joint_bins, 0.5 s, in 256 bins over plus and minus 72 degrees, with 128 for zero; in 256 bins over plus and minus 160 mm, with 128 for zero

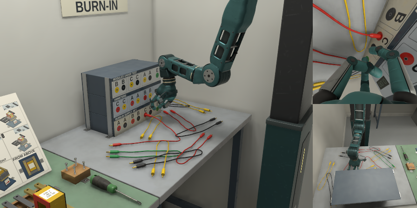R joints 11 11 88 1 -109 2, 492 -81 915, 49 -11 -86, 84 -20 51, 30, tips 0 30 107, 17 10 152, -17 10 152. Torso joints 836. Base. Camera -317 1080 1441, 54 -77 -34, -82 -58 -1

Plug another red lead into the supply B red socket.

146 138 106 127 139 124 51 128 128 128 128 128 128 128 128 128 128 128 128 128
